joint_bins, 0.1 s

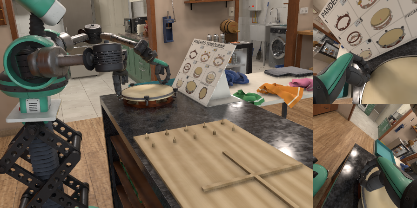R joints 100 32 -99 117 94 -44 -6, 348 82 65, 1 3 -100, 2 100 3, 16, tips 17 31 123, 24 62 125, 6 63 125, -10 41 57, -22 41 52. L joints 109 44 -111 97 59 -68 82, 596 198 67, 3 2 -100, -95 -32 -3, 16, tips 16 -32 124, 24 -65 126, 6 -62 124, -10 -40 60, -21 -40 54. Torso joints 280. Base. Camera 258 -1365 444, 18 94 -30, 98 -20 -6

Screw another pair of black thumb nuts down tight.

133 127 125 135 104 124 171 3 128 128 128 128 128 128 128 128 128 128 128 128 128 128 128 130 135 126 125 149 152 79 3 128 128 128 128 128 128 128 128 128 128 128 128 128 128 127 127 128 128 128
